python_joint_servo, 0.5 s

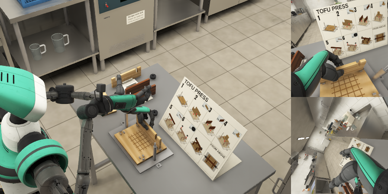R joints 19 101 46 124 -96 64 -37, 444 -256 545, 74 67 -4, 64 -72 -26, 96, tips 15 -12 123, 21 106 124, 4 106 125, -13 107 122, -28 104 102. L joints 73 5 -61 83 32 -73 77, 590 -147 98, 4 -45 -89, -100 -6 -1, 7, tips 15 -36 124, 24 -58 125, 7 -58 125, -10 -43 56, -22 -42 51. Torso joints 217. Base. Camera -52 -1056 1409, 40 59 -70, 83 -56 1
right.servo_j([0.336, 1.766, 0.799, 2.164, -1.669, 1.125, -0.640])
right.gripper.move(0.096)
right.move_thumb(0.015, -0.012, 0.123)
right.move_index(0.021, 0.106, 0.124)
right.move_middle(0.004, 0.106, 0.125)
right.move_ring(-0.013, 0.107, 0.122)
right.move_little(-0.028, 0.104, 0.102)
left.servo_j([1.267, 0.094, -1.063, 1.456, 0.553, -1.283, 1.341])
left.gripper.move(0.007)
left.move_thumb(0.015, -0.036, 0.124)
left.move_index(0.024, -0.058, 0.125)
left.move_middle(0.007, -0.058, 0.125)
left.move_ring(-0.010, -0.043, 0.056)
left.move_little(-0.022, -0.042, 0.051)
torso.move(0.217)
base.move(0.000, 0.000, 0.000)

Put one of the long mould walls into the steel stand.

left.servo_j([1.246, 0.098, -1.073, 1.454, 0.536, -1.262, 1.343])
left.gripper.move(0.000)
left.move_thumb(0.018, -0.056, 0.116)
left.move_index(0.022, -0.046, 0.121)
left.move_middle(0.006, -0.048, 0.120)
left.move_ring(-0.010, -0.043, 0.055)
left.move_little(-0.021, -0.041, 0.051)
